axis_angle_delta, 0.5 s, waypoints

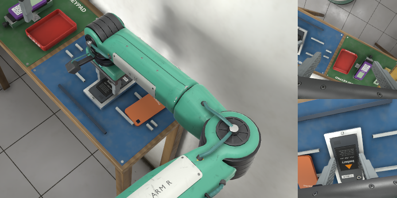R 577 -63 31, 0 0 -100, 30 95 0, 49. L 532 176 232, 0 0 -100, 0 100 0, 110. Camera 122 -379 919, 46 19 -87, 48 -87 6

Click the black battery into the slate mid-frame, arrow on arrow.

right position: 0.1 -0.1 0.0; gripper: 1.7
left rotation: 0.44 -0.90 0.04 0.1
